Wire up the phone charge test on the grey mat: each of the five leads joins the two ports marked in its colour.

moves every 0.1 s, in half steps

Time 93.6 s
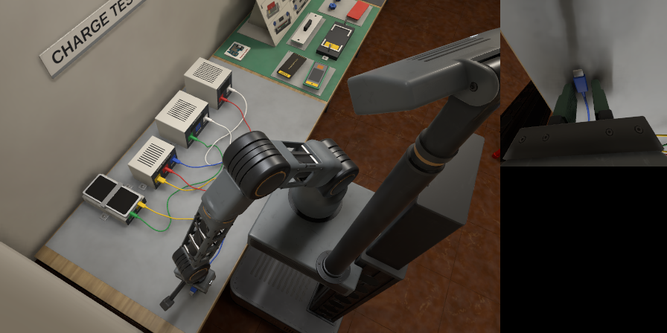C558 R475767312500600500412500547026e510642335

R501506502
hold
R500502500500500500474
hold
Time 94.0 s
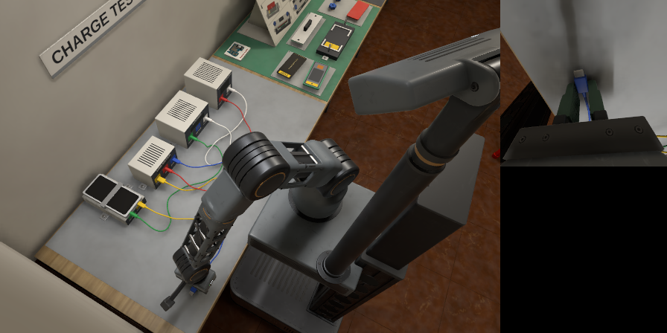C558 R476767312500600500412500547015e509643335

hold
hold
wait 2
R502482516
R507460536500502500500
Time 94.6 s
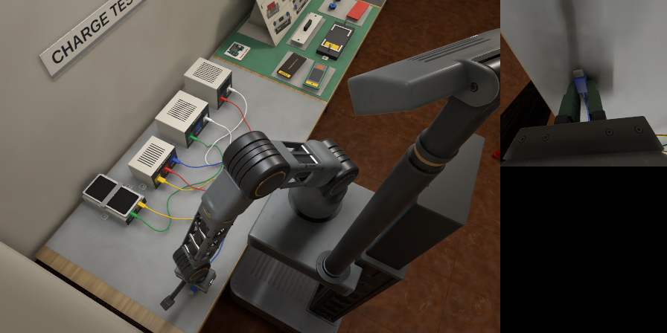C558 R476766313500600500412500547015e510641336

R516444560500512500500
R523442583500522500500
R528452598500532500500
R530466608502540499500
